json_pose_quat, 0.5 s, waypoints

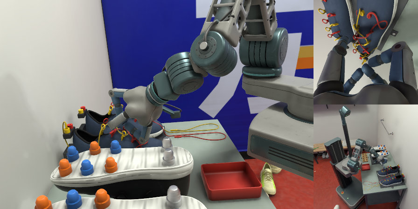R 431 392 154, 76 24 -60, -28 96 3, 58, tips 0 -77 165, 21 0 124, 0 0 123, -21 0 124. Base. Camera -122 708 433, 72 -60 -34, -66 -75 -7
{"arm": {"position": [0.431, 0.392, 0.154], "rotation": [0.439, -0.122, 0.887, 0.076], "gripper": 0.058, "thumb": [0.000, -0.077, 0.165], "index": [0.021, 0.000, 0.124], "middle": [0.000, 0.000, 0.123], "ring": [-0.021, 0.000, 0.124]}, "base": [0.000, 0.000, 0.000]}

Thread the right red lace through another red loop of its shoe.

{"arm": {"gripper": 0.079, "thumb": [0.000, -0.112, 0.148], "index": [0.020, 0.000, 0.125], "middle": [0.000, -0.012, 0.113]}}
